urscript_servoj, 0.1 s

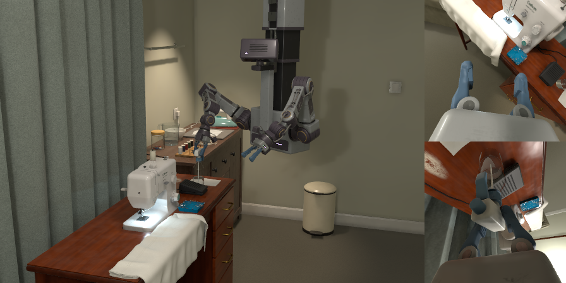R joints 142 42 48 125 55 -5 -29, 400 -193 147, 42 10 -90, -30 95 -4, 21. L joints 163 6 -19 120 -30 2 150, 471 246 228, 74 -26 -61, -35 -94 -3, 72. Torso joints 563. Base. Camera 1946 1761 776, -63 -75 -22, -77 64 0
servoj([2.4783, 0.7271, 0.8398, 2.1873, 0.9536, -0.0823, -0.5079]) # right
rq_move(181) # right
servoj([2.8446, 0.1009, -0.3313, 2.0903, -0.5256, 0.0414, 2.6237]) # left
rq_move(0) # left
set_torso([0.563])
set_base([0.000, 0.000, 0.0000])

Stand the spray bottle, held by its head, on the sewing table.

servoj([2.4683, 0.7276, 0.8334, 2.1906, 0.9463, -0.0698, -0.5085]) # right
rq_move(255) # right
set_base([0.000, 0.000, -0.0001])
